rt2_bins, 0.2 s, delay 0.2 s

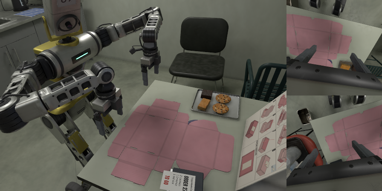R 405 -185 973, 0 0 -100, -8 100 0, 110. L 380 162 974, 0 0 -100, -7 100 0, 110. Base. Camera 853 -638 1521, -45 68 -58, 86 51 -6

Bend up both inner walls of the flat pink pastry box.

0 128 128 128 128 128 128 0 128 128 128 128 128 128 0 145 128 134
